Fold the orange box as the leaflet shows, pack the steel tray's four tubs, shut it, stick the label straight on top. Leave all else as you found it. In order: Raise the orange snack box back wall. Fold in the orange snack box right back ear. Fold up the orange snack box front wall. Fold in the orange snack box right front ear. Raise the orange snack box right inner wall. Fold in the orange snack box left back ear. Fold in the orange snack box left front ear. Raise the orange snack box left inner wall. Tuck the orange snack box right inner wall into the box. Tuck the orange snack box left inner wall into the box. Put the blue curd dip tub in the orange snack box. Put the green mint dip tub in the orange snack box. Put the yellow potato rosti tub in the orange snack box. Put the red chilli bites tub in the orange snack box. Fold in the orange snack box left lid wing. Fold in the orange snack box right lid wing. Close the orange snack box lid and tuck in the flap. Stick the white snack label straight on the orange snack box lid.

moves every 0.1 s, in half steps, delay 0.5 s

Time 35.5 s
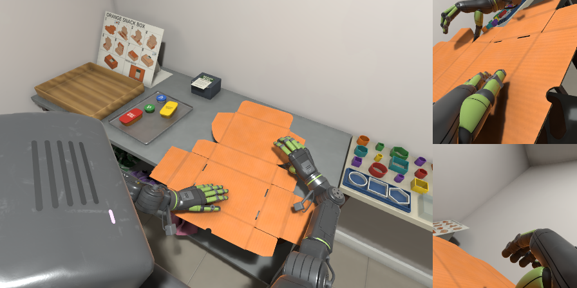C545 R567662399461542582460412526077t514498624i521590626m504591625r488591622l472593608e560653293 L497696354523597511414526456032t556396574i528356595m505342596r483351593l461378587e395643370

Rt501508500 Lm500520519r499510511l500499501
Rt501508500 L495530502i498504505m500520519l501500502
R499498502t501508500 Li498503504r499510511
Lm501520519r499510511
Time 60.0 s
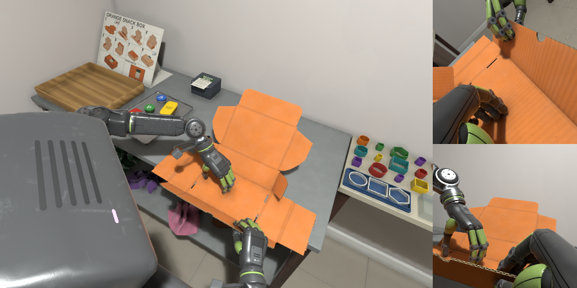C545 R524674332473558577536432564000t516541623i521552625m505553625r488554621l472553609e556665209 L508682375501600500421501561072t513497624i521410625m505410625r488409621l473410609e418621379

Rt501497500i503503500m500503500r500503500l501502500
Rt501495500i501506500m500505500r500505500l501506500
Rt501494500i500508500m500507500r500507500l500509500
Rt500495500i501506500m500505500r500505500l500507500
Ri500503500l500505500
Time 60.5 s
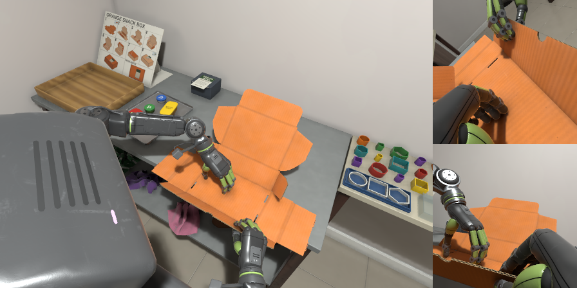C545 R523674332473558577536432564000t515540624i517553625m504553625r488554621l472553609e556665209 L508682375501600500421501561072t513498624i521410625m505411625r488409621l473410609e418621379

hold
Rt500497500i500503500m500504500r500504500l500504500
hold
R500500504502500496500t500493500i500507500m500507500r500507500l500507500
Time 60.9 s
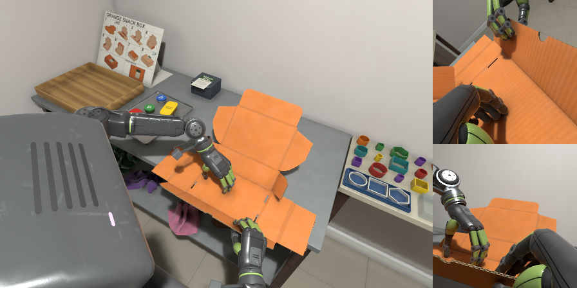C545 R523674331473558577536432563006t516536624i521557625m504557625r488558621l473557609e556665209 L508682375501600501421501561072t513498624i521410625m505411625r488409621l473410609e418622379

R488496507512496484500
R478492510522492471500t500494500i500506500m500506500r500506500l500506500
R475492511525492470500t500494500i500505500m500505500r500505500l500505500e399550484
R477494511522492473500l500504500e363556487
R478498510520492472500t500493500i500507500m500506500r500506500l500506500e321556500
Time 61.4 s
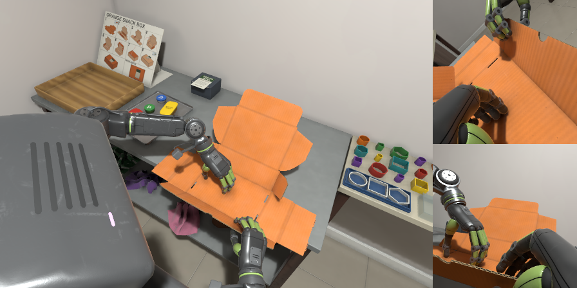C545 R523674331473558577536432563017t515531624i521563625m504563625r488564621l473566609e556665209 L508682375501600501421501561072t513498624i521410625m505411625r488409621l473410609e418622379

R478496510523490469500l500505500
R482492514523490469500m500504500r500504500l500504500e383530534
R495478524516494479500
R511472534
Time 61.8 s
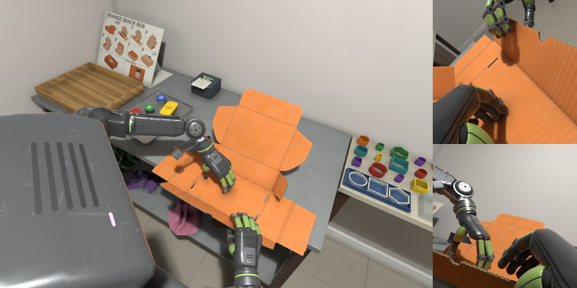C545 R520672333479550584521418554033t515523624i521571625m504571625r488572621l473573609e544672207 L508682375501600501421501561072t513498624i521410625m505411625r488409621l473410609e418622379

R521472541
R524476544
R526486548t499500501
R528496548
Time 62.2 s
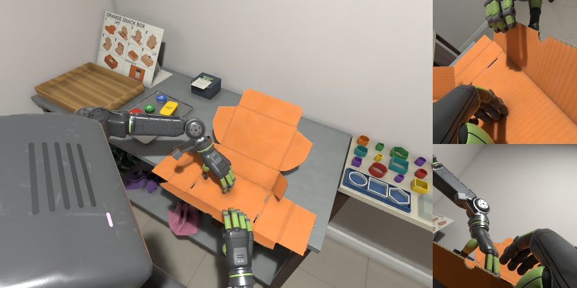C545 R516670335484541590501409542045t515517624i521577625m504577625r488577621l473579609e510682211 L508682375502600501421501561072t513498624i521410625m504411625r488409621l473410609e419622379

R527506550
R526516549t497502500
R523526546502500501500t496504500
R518524533
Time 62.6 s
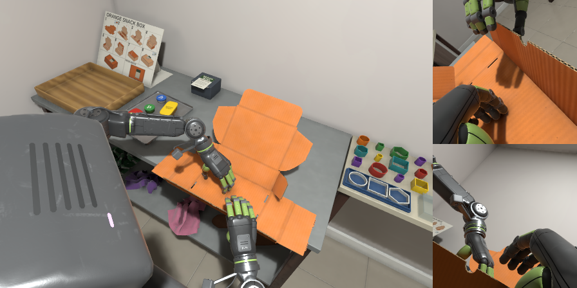C545 R518665341484538591494407537047t516515624i521578625m504578625r488578621l473580609e523684218 L508682375501600501421501561072t513498624i521410625m505411625r488409621l473410609e418622379

R504500500e503498495
R493478472t494496500e526484463
R492468452501500498500t494495500e523480447
R499468440
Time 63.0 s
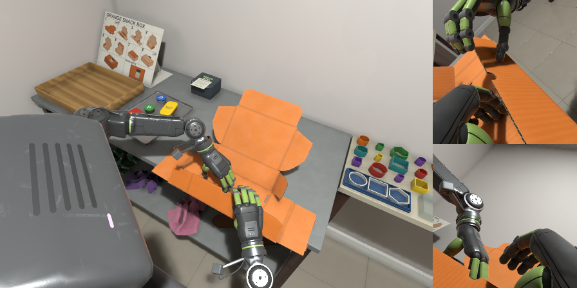C545 R524665351484538591494408538049t517514625i521578625m504578625r488578621l473580609e529686227 L508682375502600501421501561072t513498624i521410625m504411625r488409621l473410609e418622379

R509468438t496497499
R514468441
R519466445t499499500
R519468454t502500500
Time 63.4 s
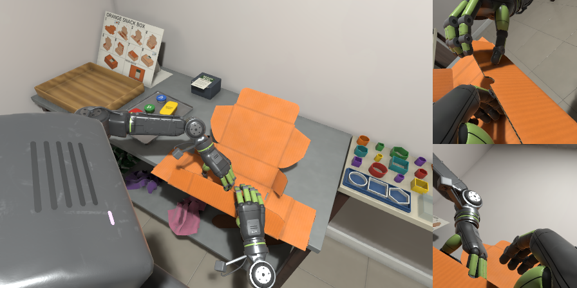C545 R524665351484538591494407537043t516520625i521578625m504578625r488578621l473580609e529686227 L509682375501600501420501560072t514498624i520410625m504411624r488409621l473410609e418621379

R512482475t503501500
Rt503501500
hold
hold
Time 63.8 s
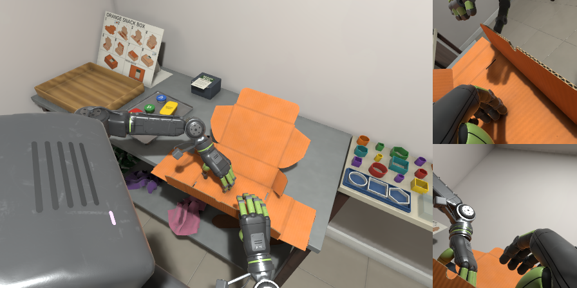C545 R525659339484538591494407537047t512515624i521578625m504578625r488578621l473580609e532680213 L509682375502600501420501560072t514498624i520410625m504411625r488409621l473410609e418621379

hold
hold
R502502505
R504502506
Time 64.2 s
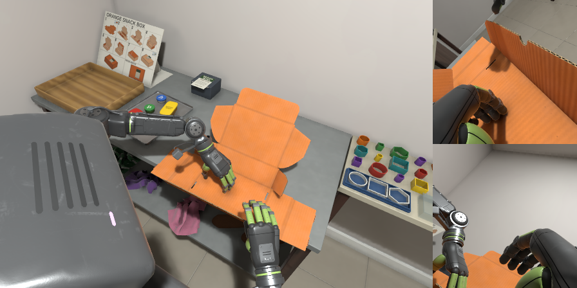C545 R528654331484537591494407537047t514515624i521578625m504578625r488578621l473580609e532677207 L509682375502600501420501560072t514498624i520410625m504411625r488409621l473410609e418621379

hold
hold
R523496489491484487500t501498500i500503500m500503500r500503500l500503500
R545490475481468474500t501495500i500505500m500505500r500505500l500505500e617438486
R556488471477460469500e623426491
